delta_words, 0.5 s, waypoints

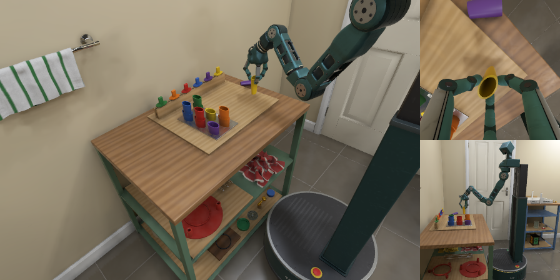R 186 559 1102, -3 100 8, 85 7 -52, 30, tips 0 -25 152, 19 11 152, -20 11 152. Base. Camera 679, -4 65 76, 100 6 0

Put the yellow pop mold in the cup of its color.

R left 96 up 20 near 69 ccw 35 close 14t500510496i492493496m507494496 B500500500
